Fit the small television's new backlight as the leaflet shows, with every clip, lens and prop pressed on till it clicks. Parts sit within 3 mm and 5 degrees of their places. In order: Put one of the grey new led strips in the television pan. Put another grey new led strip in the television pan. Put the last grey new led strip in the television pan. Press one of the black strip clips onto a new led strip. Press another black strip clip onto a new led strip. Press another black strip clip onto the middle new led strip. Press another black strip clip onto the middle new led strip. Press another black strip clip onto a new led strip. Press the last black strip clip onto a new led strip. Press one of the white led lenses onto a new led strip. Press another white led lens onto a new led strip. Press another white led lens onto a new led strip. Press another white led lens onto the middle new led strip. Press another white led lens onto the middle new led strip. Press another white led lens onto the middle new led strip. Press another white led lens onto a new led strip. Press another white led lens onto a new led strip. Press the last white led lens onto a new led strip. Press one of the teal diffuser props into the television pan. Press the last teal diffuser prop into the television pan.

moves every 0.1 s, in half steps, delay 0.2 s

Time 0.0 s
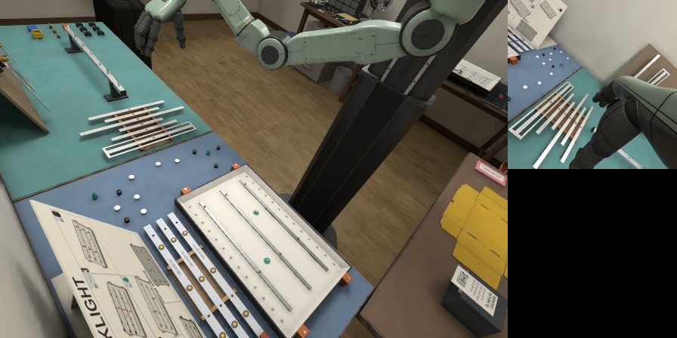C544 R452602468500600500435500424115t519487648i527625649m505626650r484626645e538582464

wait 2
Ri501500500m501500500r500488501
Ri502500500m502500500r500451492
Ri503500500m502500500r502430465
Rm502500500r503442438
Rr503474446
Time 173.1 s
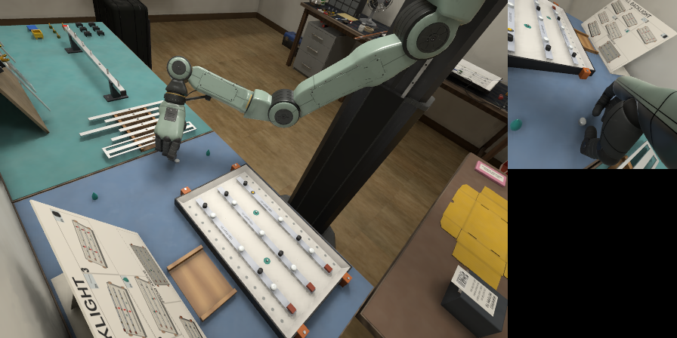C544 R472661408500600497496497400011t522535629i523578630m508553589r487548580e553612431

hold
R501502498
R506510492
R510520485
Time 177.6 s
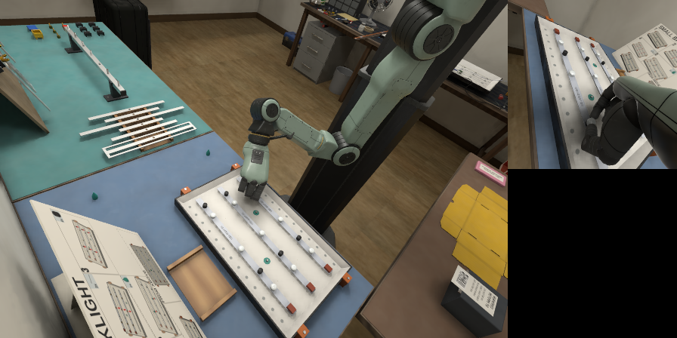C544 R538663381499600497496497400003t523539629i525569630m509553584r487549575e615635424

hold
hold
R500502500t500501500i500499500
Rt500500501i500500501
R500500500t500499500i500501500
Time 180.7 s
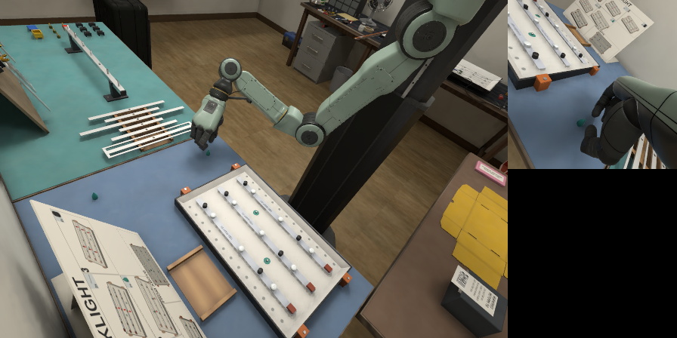C544 R497659424498600496462495408009t522537629i524576630m508552589r487548579e584629434

R508524481
R508534483
R503536493t500501500i500499500
R501530498t500504500i501495500
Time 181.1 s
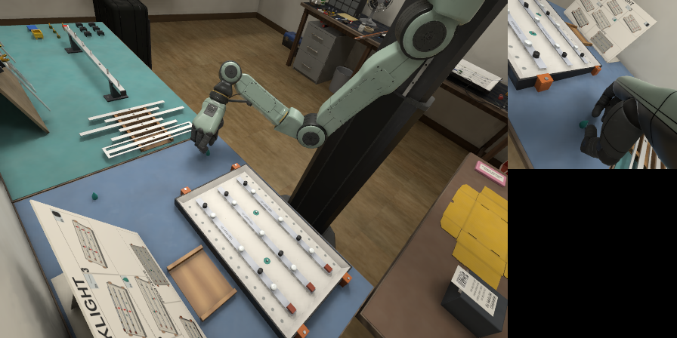C544 R498662421498600496462495408009t522537629i524576630m508552589r487548579e586630433

R500520500
Rt500503500i501495500
Rt500502500i500495500
Rt500498500i500499500
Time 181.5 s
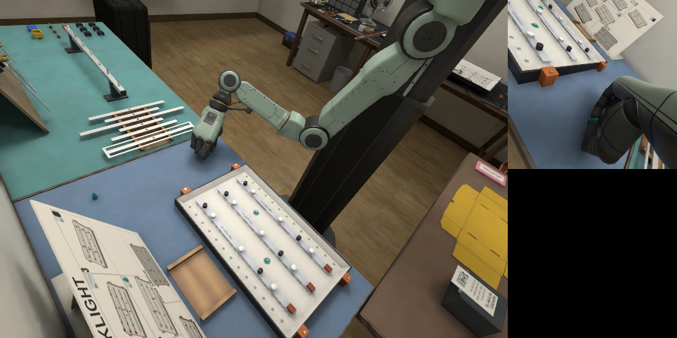C544 R498668421498600496462496408004t522539629i524572630m508552589r487548579e588630432

Rt500499499i500499499m500500498r500500498
Rm500500496r500500497
Rt500503499i500497499r500500496
Rm500500496
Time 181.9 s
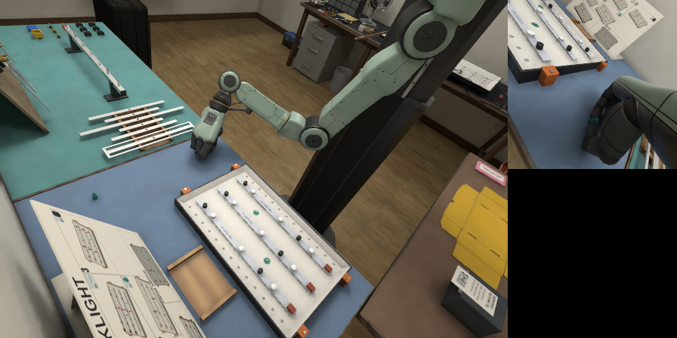C544 R498668420497600496462495408004t522539629i524570631m508553589r487548579e588630432

Rm500500497r500501497
R500498500
R500488500
R503474497
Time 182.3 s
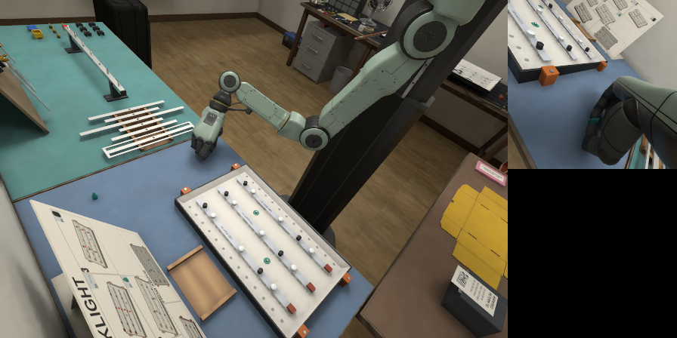C544 R498668420497600496462495408002t522539628i524569630m508553584r487549575e588630432

R509458482500496500500t500501500
R519450464500490500500r500500501
R529458439500480500500i500499500m500500501
R540474419500474497500
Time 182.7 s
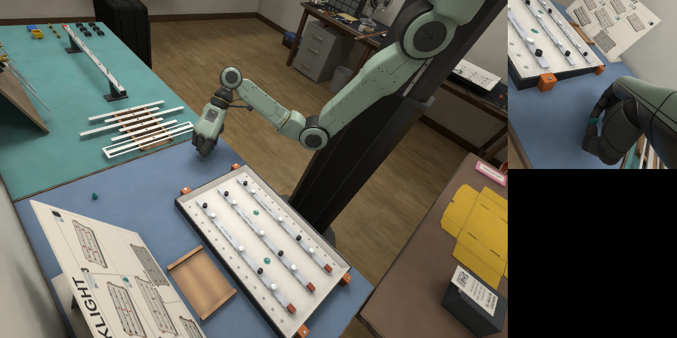C544 R499663419497600496463495407002t522539628i524569630m508553583r487549574e587630432

R545486410500470497500
R545492410500470500500
R545496410498470499500
R546500408498470499500
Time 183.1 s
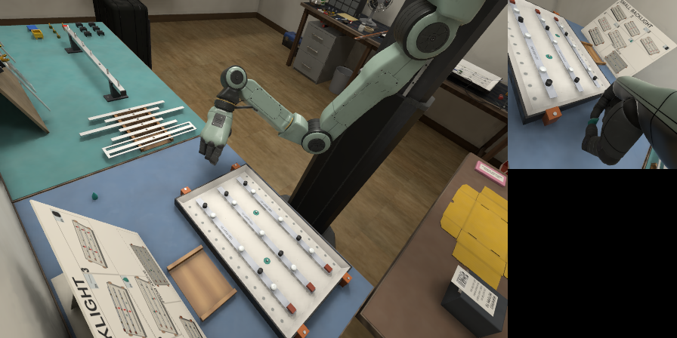C544 R507656403498600496480496402003t522539629i524569631m508553584r487549574e589631428

R547502407498470499500
R547502407498470499500
R544500407498470499500
R543500409497470500500
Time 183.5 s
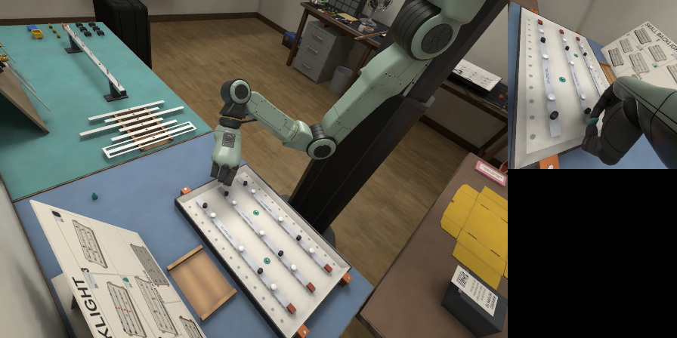C544 R517656382499600497503497400003t522539629i524569631m508553584r487549574e591632422

R544500407497470500500
R544500407498470499500
R544500407498470499500
R544502407498470499500
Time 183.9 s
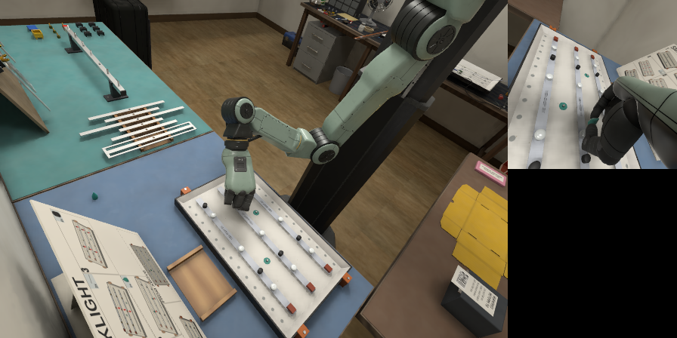C544 R527656362500600497526497403003t522539629i524569631m508553584r487549574e590631416

R546502408498472499500
R546502408497474500500
R540504416497484500500
R534506430497494497500
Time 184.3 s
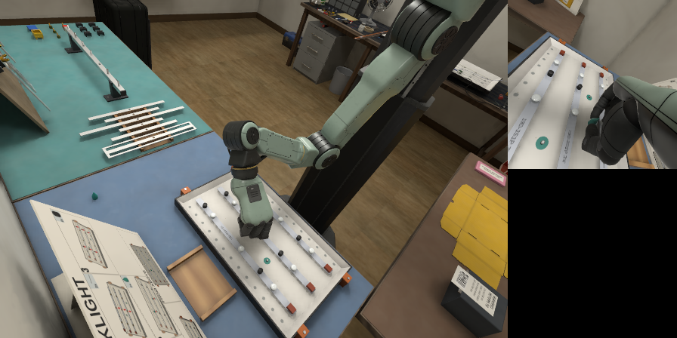C544 R537656342501600498547497412003t522539629i524569631m508553584r487549574e588629408

R523508452
R511512473
R504508488
hold
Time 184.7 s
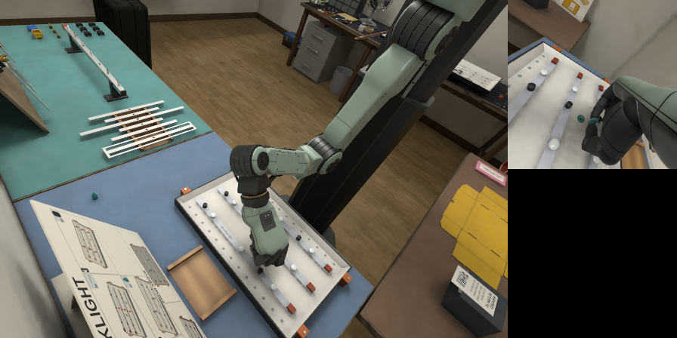C544 R545657327502600497554497416003t522539629i524569631m508553584r487549574e588628401

R500500500499500502500
hold
R500502500t501502499i500498499
R508508499t501503499m500500499
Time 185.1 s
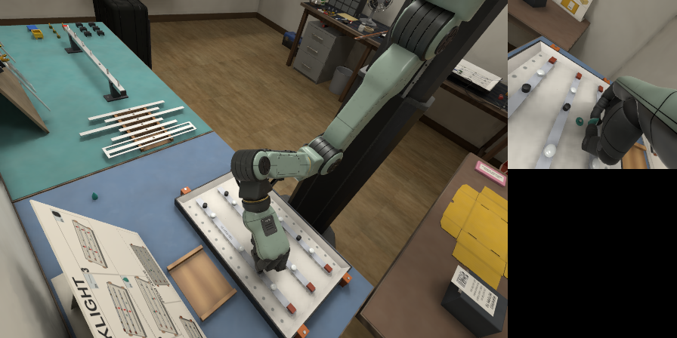C544 R546658325502600496554496416003t522539629i524569631m508553584r487549574e588628401

R518516499t501504499i501497499r500500499
R520522501m500500498r500500498
R514522501
R507522501i500497498
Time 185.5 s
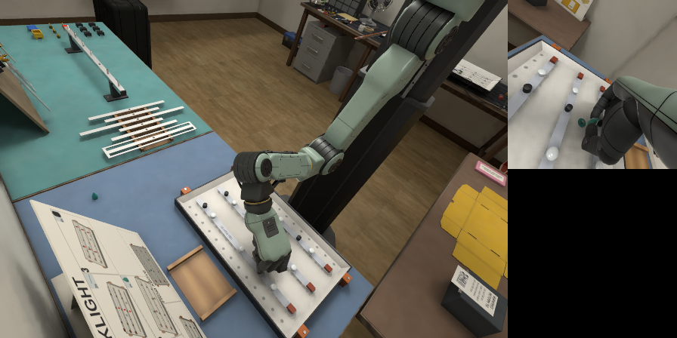C544 R548660325501600496554496416002t522540629i524569631m508553583r487549574e590629402

R503518500
R500514500
R500510500
hold
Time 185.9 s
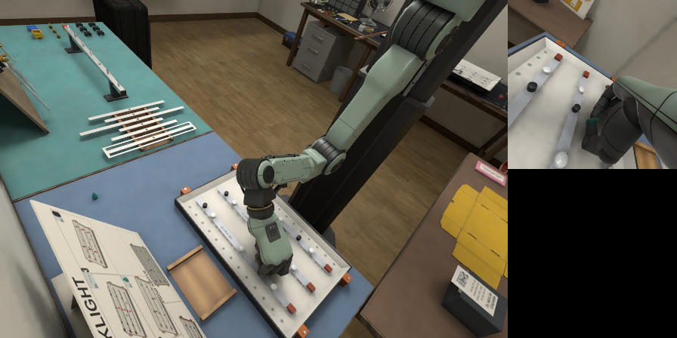C544 R550665325501600496554496416002t523540629i524569631m508553582r487549573e592630403

hold
R500504500t500502500i500498500m500500499
R500502500t500501500i500499500m500500499
R500500500t500499500i500501500m500500501
